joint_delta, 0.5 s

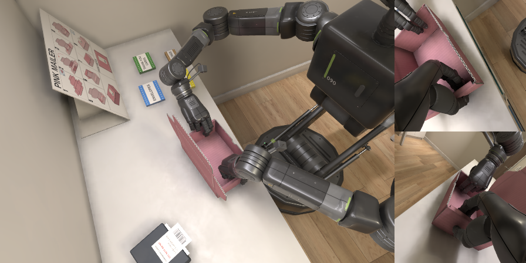R joints 78 53 -68 87 126 -69 -69, 510 -175 40, 0 30 -95, -3 95 30, 8, tips 16 38 122, 23 61 124, 6 61 124, -10 43 56, -22 42 51. L joints 102 22 -96 86 101 -69 -28, 506 33 18, 1 33 -94, 0 94 33, 5, tips 16 -35 124, 23 -55 123, 7 -55 123, -10 -43 56, -22 -42 51. Torso joints 182. Base. Camera 731 202 781, -23 -45 -86, -85 52 -5

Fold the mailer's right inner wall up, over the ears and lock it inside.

R613446402544326457670505t500498500i500502500m500502500r500500501l500500500 L498494495496498497501495t503471488i498510496m499508496r500500500l501501500 B500500500
